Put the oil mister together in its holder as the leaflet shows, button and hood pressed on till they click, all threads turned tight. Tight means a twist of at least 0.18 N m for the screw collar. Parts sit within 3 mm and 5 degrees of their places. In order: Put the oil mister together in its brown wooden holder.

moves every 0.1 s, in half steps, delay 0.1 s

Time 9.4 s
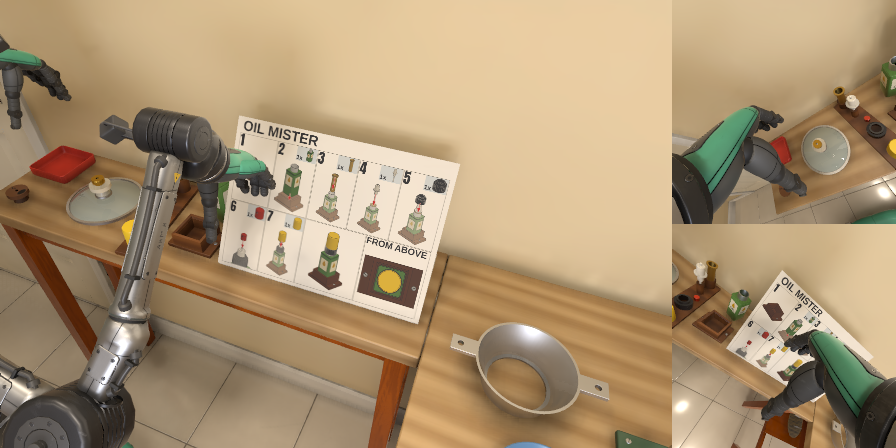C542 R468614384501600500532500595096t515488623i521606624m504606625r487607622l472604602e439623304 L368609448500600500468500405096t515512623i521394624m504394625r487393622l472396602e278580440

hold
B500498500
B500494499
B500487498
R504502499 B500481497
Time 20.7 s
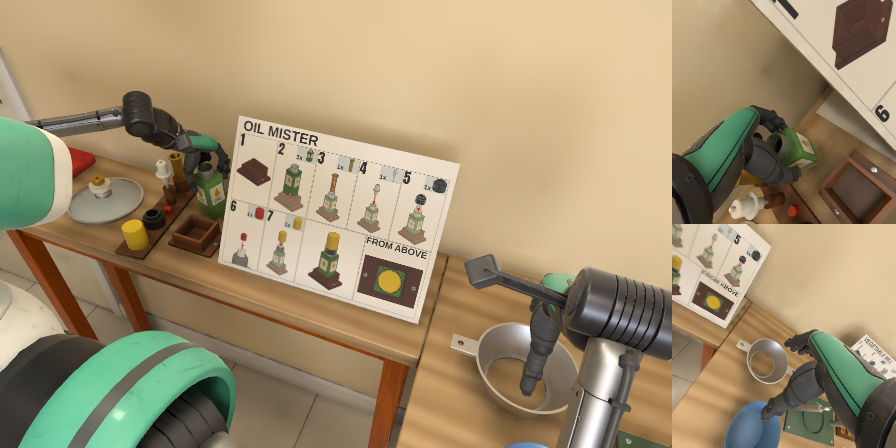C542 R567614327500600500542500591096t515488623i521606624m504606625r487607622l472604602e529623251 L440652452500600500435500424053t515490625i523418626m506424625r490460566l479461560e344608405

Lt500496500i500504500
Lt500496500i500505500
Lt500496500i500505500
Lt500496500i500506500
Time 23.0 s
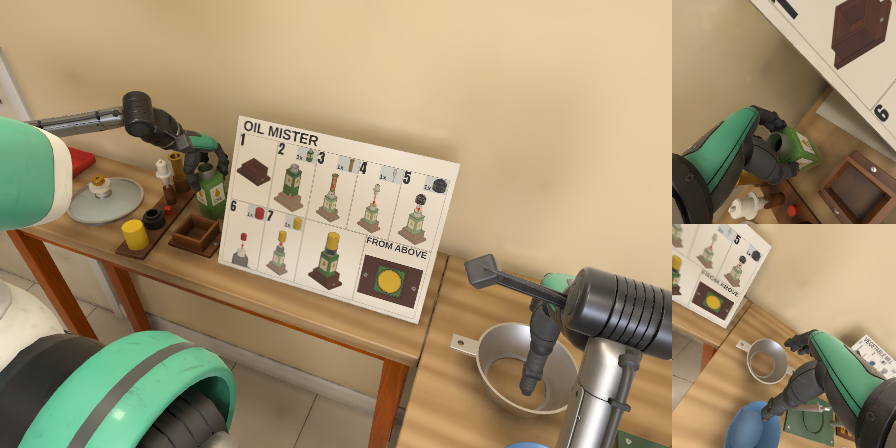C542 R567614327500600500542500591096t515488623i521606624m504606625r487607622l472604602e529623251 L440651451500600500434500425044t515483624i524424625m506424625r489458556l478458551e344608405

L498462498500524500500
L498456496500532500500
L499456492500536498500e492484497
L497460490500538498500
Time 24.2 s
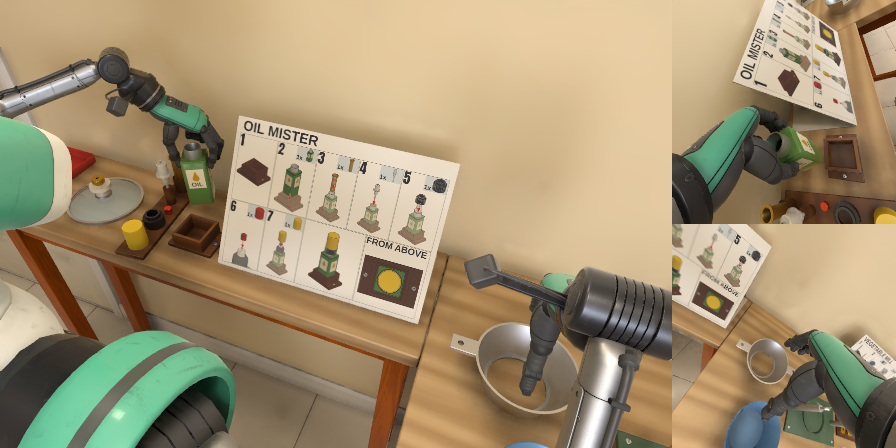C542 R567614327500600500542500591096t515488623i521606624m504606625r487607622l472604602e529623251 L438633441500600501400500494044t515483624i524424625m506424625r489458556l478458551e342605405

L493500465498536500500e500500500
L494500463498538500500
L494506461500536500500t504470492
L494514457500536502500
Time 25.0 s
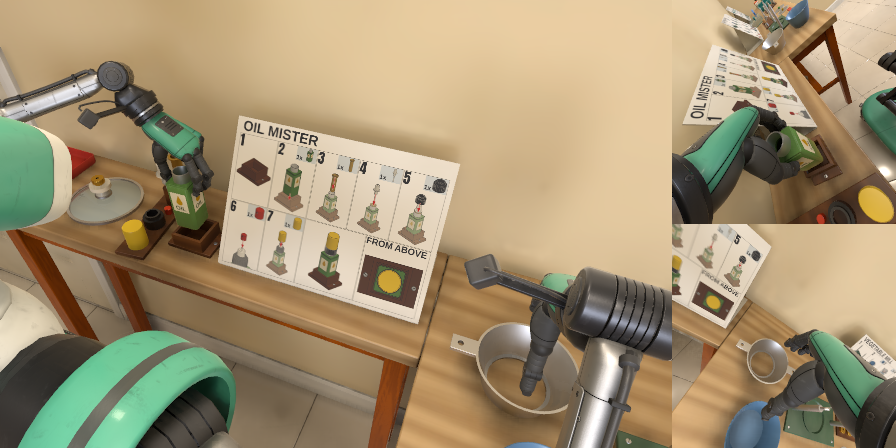C542 R567614327500600500542500591096t515488623i521606624m504606625r487607622l472604602e529623251 L435638428500600500407500536044t517483624i524424625m506424625r489458556l478458551e341608404

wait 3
Lt502471493i498516497
hold
hold
L502502500
L504506502502504500500
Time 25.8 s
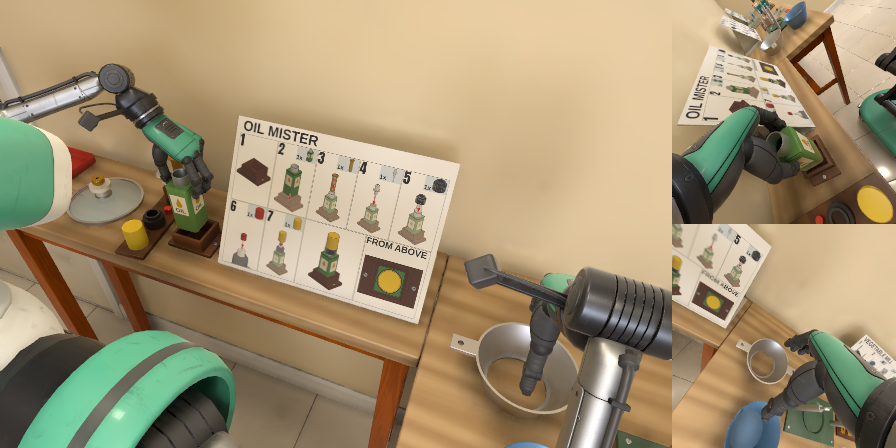C542 R567614327500600500542500591096t515488623i521606624m504606625r487607622l472604602e529623251 L436639428500600500407500536044t517483624i524424625m506424625r489458556l478458551e342608404

L504508502
L500510500502502500500
L500510500
L500510500t501471493
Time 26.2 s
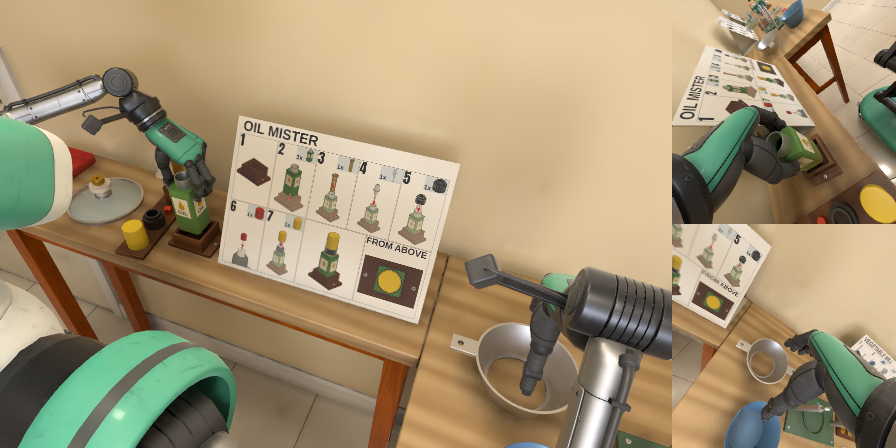C542 R567614327500600500542500591096t515488623i521606624m504606625r487607622l472604602e529623251 L436641428500600501408499538044t517483624i524424625m506424625r489458556l478458551e342609404

L500510500
L498510500
L498510500
L500510500
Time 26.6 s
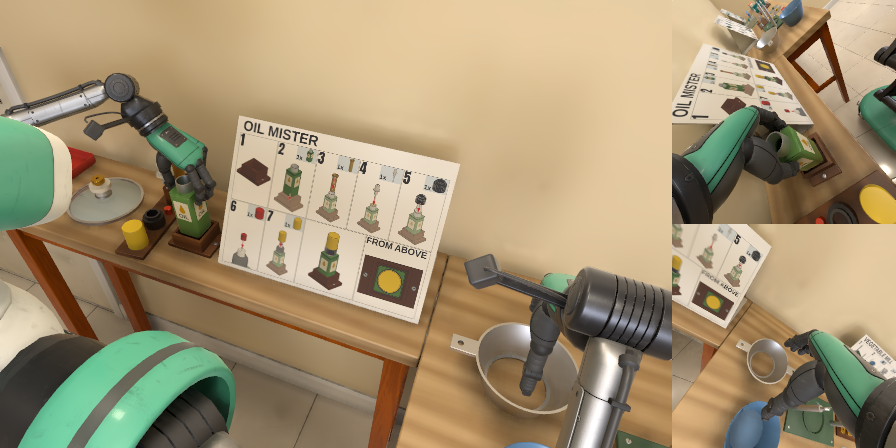C542 R567614327500600500542500591096t515488623i521606624m504606625r487607622l472604602e529623251 L436644428500600501408499538044t516483624i524424625m506424625r489458556l478458551e342610404

L500510500
L500510498
L500510498
L500510500
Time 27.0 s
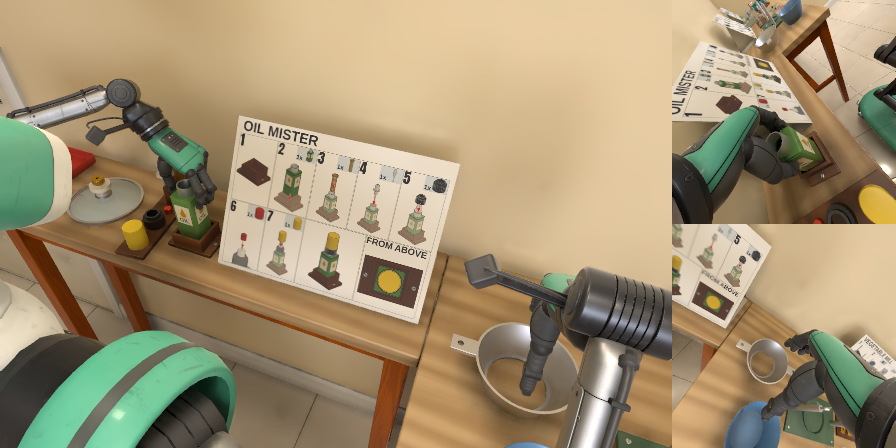C542 R567614327500600500542500591096t515488623i521606624m504606625r487607622l472604602e529623251 L436646428500600501408499538044t516483624i524424625m506424625r489458556l478458551e342611404

L500510500
L500510500
L500510500e498496500
L500510500
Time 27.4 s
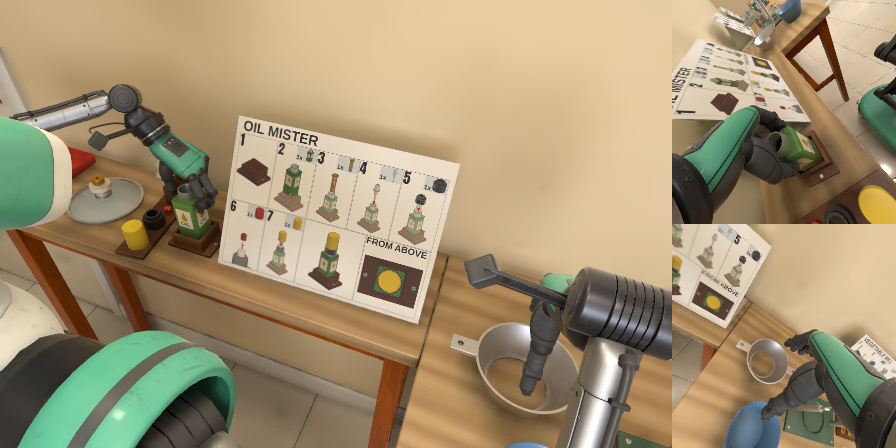C542 R567614327500600500542500591096t515488623i521606624m504606625r487607622l472604602e529623251 L436649428500600501408499538044t516483624i524424625m506424625r489458556l478458551e341611404

hold
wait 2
L498500500t500483497i499509498m500508498
Lt500498500i500501500m500501500
Lt500501500i500499500m500499500
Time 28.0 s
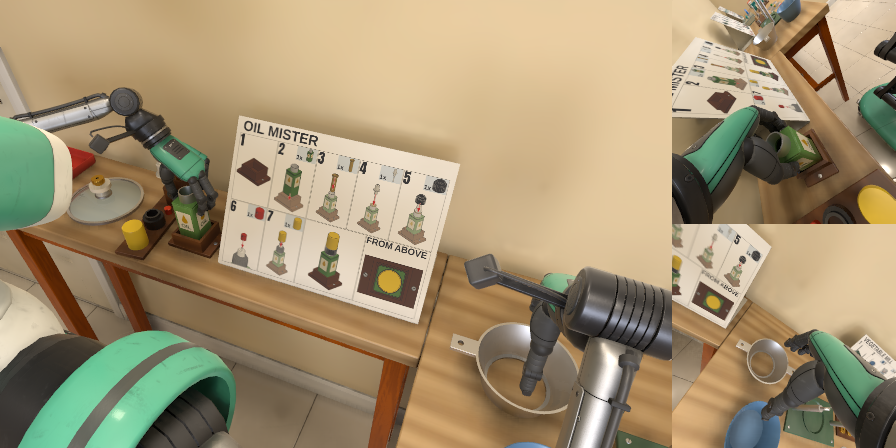C542 R567614327500600500542500591096t515488623i521606624m504606625r487607622l472604602e529623251 L436649428500600501408499538046t516485625i524423625m506423625r489458556l478458551e341611404

Lt500501500i500498500m500498500
Lt500501500i500498500m500498500
Lt500502500i500498500m500498500
Lt500507500i500493500m500493500r500502502l500501501
Lt499507500m500493500r500502506l501502505
Lt499504500m500496500r500500505l500501504
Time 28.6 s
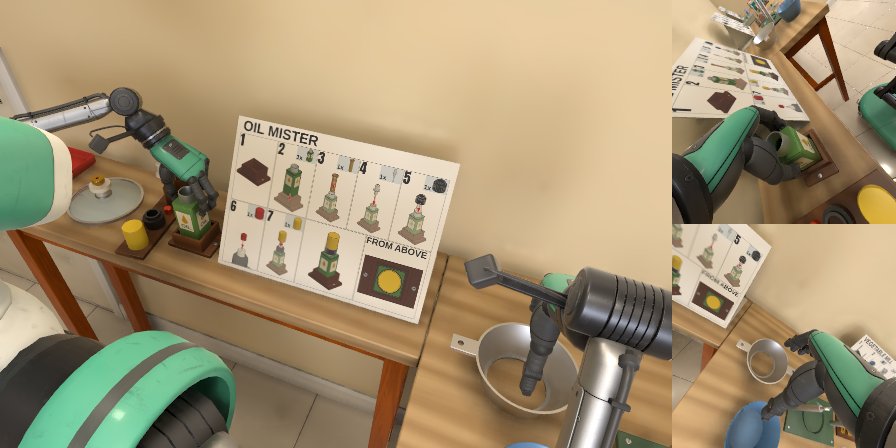C542 R567614327500600500542500591096t515488623i521606624m504606625r487607622l472604602e529623251 L436650428500600501408499538057t516490625i524417625m507417625r490459557l478459551e341611404

Li500499500m500499500r500500503l500500504
Lr500500502l501501504
Lr500500502l501501504
L500498500r500500502
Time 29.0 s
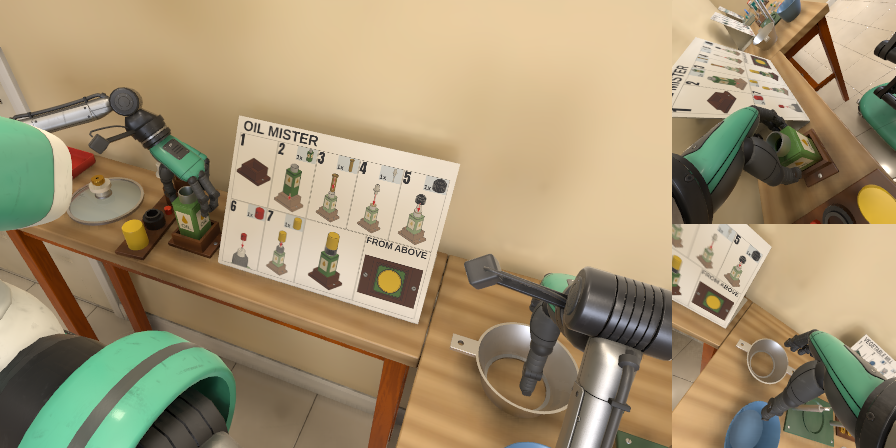C542 R567614327500600500542500591096t515488623i521606624m504606625r487607622l472604602e529623251 L436650428500600501408499538062t515492625i524415625m507415625r490459562l478461557e341611404

Lr500500502
Lr500500502
hold
L500492498r500501501
L500478498
L500458502
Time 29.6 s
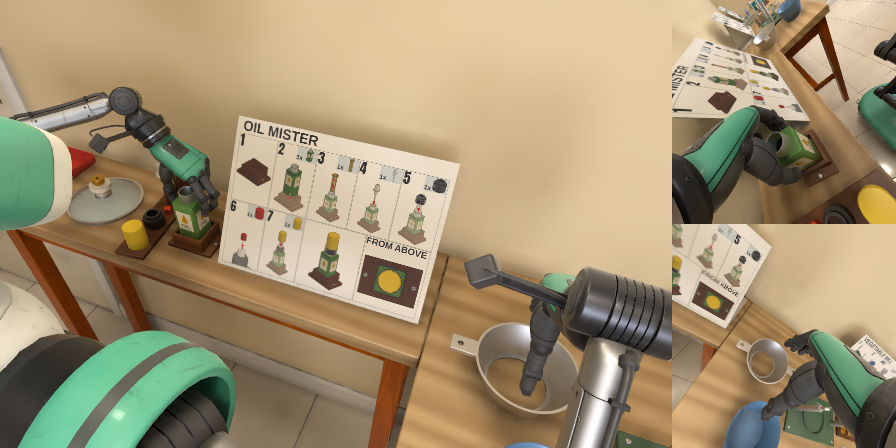C542 R567614327500600500542500591096t515488623i521606624m504606625r487607622l472604602e529623251 L436648428500600501408499538062t515492625i524415625m507415625r490460566l479461559e341611404

L497438506502500500500
L490432519504500498500
L477444548506498497500
L465464573506498497500
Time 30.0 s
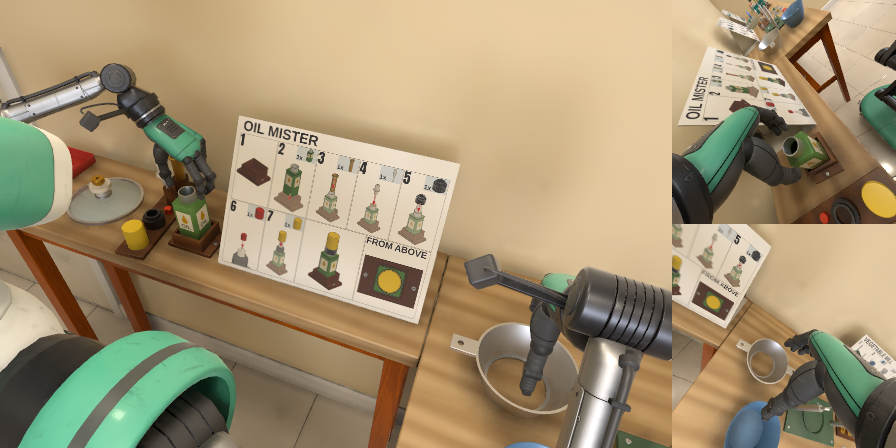C542 R567614327500600500542500591096t515488623i521606624m504606625r487607622l472604602e529623251 L435636431501600504407499538062t515492625i524415625m507415625r490460566l479461559e342607405

L459484584508498497500e504488502
L459498588510498497500
L459504588510498497500
L461508585510498497500
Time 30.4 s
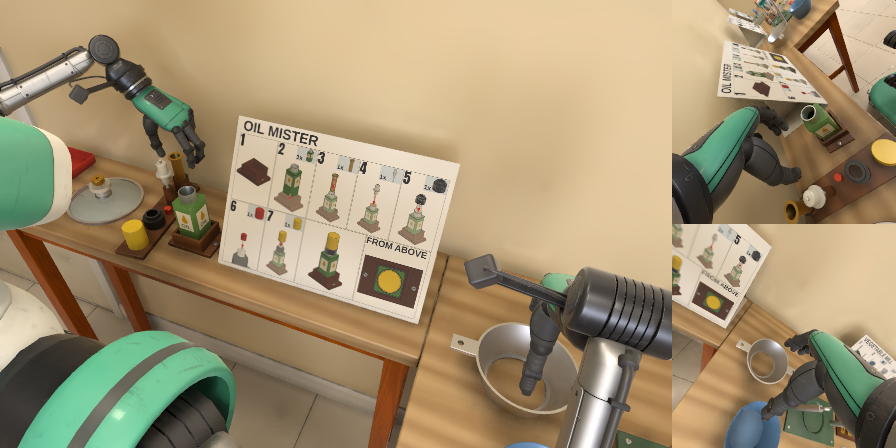C542 R567614327501600500542500591096t515488623i521606624m504606625r487607622l472604602e529623251 L426633450504599510407500536062t515492625i524415625m507415625r490460566l479461559e344606405

L464516579508498497500
L469526565506498499500
L477534548506498499500
L485534531
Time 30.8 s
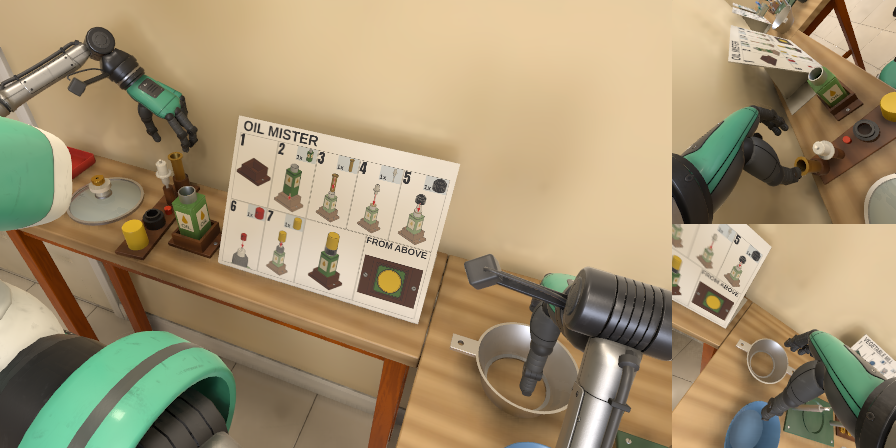C542 R567614327501600500542500591096t515488623i521606624m504606625r487607622l472604602e529623251 L419637466506599515406500535062t515492625i524415625m507415625r490460566l479461559e347607407

L492528515504500500500
L498520504
hold
hold
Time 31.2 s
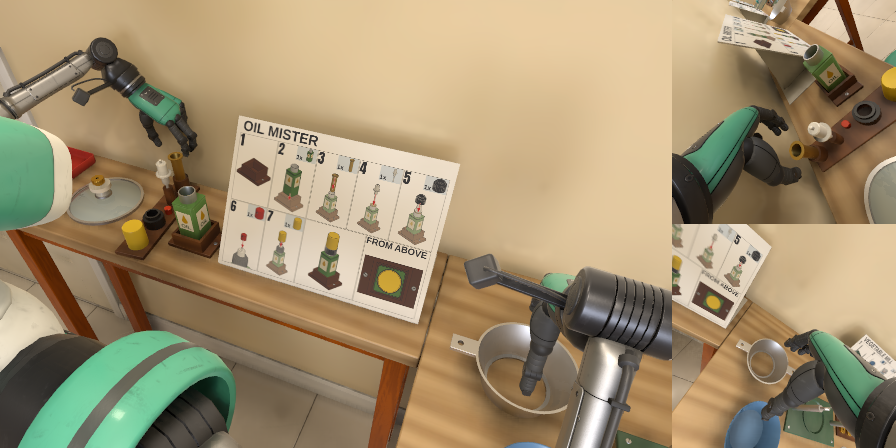C542 R567614327500600500542500591096t515488623i521606624m504606625r487607622l472604602e529623251 L418642469506598517406499535062t515492625i524415625m507415625r490460566l479461559e348609407

hold
L500500500
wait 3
L500510500t500496500i500505500m500505500
L500520500
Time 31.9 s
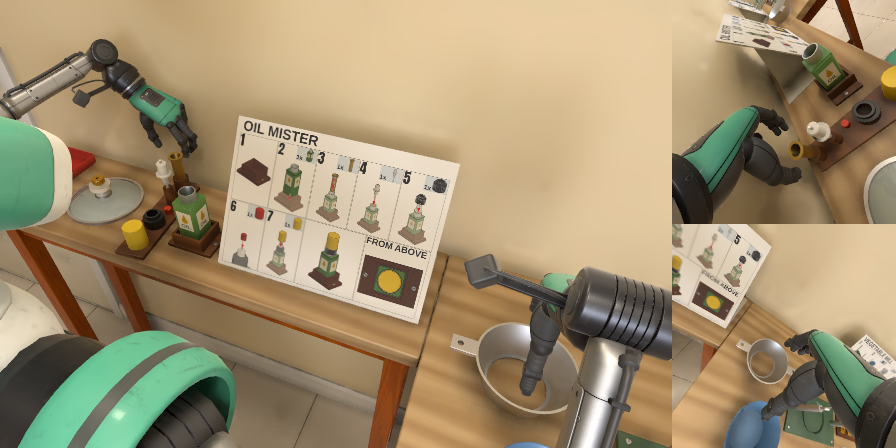C542 R567614327500600500542500591096t515488623i521606624m504606625r487607622l472604602e529623251 L418643469506598517406499535062t515492625i524415625m507415625r490460566l479461559e347609406

L498528500t500496500i500505500m500505500e494506497
L498530500t500496500i500505500m500505500e494504497
L500524500t500496500i500505500m500505500
L500516500t500496500i500505500m500505500
